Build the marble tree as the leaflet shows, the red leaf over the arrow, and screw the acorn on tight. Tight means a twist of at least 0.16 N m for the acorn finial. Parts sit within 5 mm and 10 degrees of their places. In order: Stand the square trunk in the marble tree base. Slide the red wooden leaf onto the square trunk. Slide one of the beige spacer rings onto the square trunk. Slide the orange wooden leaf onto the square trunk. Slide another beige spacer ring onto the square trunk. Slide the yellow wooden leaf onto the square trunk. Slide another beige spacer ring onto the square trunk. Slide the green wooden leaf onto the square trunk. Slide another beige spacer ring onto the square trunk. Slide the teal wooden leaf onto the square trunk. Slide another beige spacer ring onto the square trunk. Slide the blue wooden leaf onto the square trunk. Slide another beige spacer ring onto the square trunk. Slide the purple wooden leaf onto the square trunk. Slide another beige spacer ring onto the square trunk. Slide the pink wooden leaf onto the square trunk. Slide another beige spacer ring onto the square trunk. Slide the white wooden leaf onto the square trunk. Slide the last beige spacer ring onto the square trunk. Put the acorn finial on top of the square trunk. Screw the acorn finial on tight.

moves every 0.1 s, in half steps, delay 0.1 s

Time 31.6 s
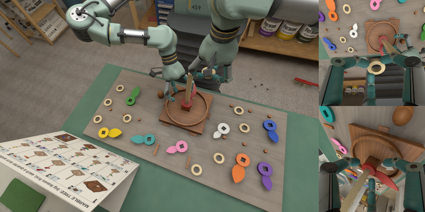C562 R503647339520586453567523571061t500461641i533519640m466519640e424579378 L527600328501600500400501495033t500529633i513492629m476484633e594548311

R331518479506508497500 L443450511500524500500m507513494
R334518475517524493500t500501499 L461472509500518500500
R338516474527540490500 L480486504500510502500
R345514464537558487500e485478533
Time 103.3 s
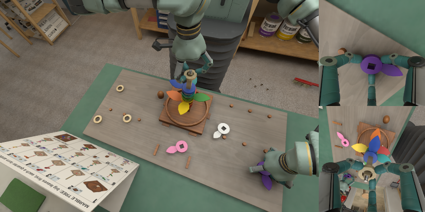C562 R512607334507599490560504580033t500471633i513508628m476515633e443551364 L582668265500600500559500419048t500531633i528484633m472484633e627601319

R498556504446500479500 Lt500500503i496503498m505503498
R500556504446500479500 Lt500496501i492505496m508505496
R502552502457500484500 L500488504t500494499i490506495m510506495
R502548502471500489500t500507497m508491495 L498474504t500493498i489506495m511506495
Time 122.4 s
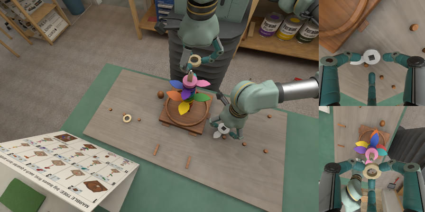C562 R515590331500600500559500581036t500474632i522513631m477513632e453538364 L551659306500600500557500582057t500536638i531482638m468482638e617577311

R492522503492500495500 L496520504
R490544503492500495500 L496536504498498500500
R492560503494500495500 L496542504
R496564504i493495497m509495495 L500536504
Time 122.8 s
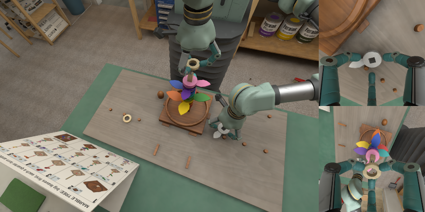C562 R514595331502600497559502581036t500474632i522513631m477513632e450541364 L551663306500600500557500582057t500536638i531482638m468482638e617579311

R498560504 L500522502t500498498i496502495m504502495
R500552504 L500510502t500494495m505502495
R500548504 L500506502i496502496m504502496
R500538504 L500504504t500497496i496502498m504502498
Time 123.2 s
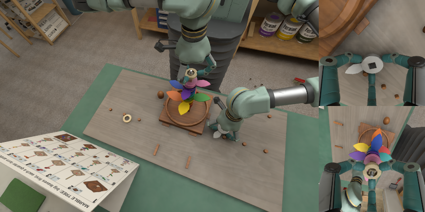C562 R514605331503600496559502581036t500474632i522513632m477513631e448549362 L551668306500600499557500582048t500532635i528484634m472484634e616582311

R498528504t500505498i493497497m506495497 Lt500501501i499500500m500501500
R498516504t500502499i498499499m502498499 Lt500501502i496503498m504503498
Rt500499500i501500500m499500500 Lt500497502i492505497m508505497
R500498502t500498500i502501500m499501500 L500486502t500494499i490506495m511506495
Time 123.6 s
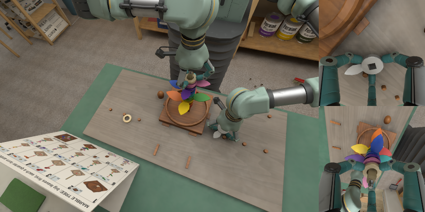C562 R514610331503600496559502581037t500474632i523513632m477513632e448553361 L551668306500600499557500582047t500532635i527485633m473485633e616582311

R498490504t500497500i503501500m498502500 L500470502500494500500t500494499
R493476515 L504442498500476500500i491504496m509504496
R485464535 L510418495500454500500t500494498
R466470563500498500500t500499500i501501500 L519398488500424500500
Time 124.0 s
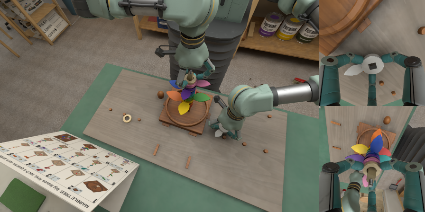C562 R513609332503600496559502581043t500471632i525514632m475515632e447552362 L551662305500600500550500586044t500532636i526486632m474486632e617580311

R446484586500492500500 L523386486500402500500
R415508575500482502500 L523380486500386500500
R393526549500470502500t500498500i502501500m498501500 L517378489500382500500
R374554517502458502500 L498378502500380500500e506462505
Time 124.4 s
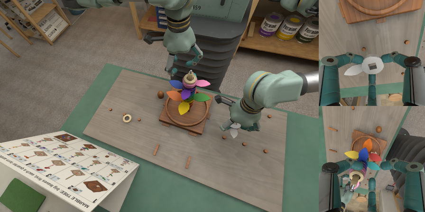C562 R503607344502600495554503584044t500470632i526515632m474515632e437550369 L556643303500600500494500600044t500532636i526486632m474486632e623572313

R366578498504450502500 L476378518500380500500e482462496
R361596488502448504500 L453380534500380498500e457460488
R361600484502446504500 L438378545500380498500e437452484
R363604480500446504500 L429380552500380500500e423454483
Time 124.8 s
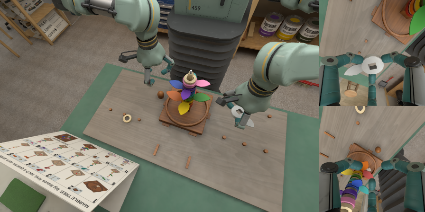C562 R480620343502600497527502596048t500469632i528516632m473516632e421557382 L551622305500600499429501571044t500532636i526486632m474486632e622565313

R370604472500446502500 L427378554500380500500
R382604451500446502500 L429378554500380500500
R396604431500446504500 L429382552502380500500
R411604414500446504500 L431396552502380500500t500493497i492503497m508504497
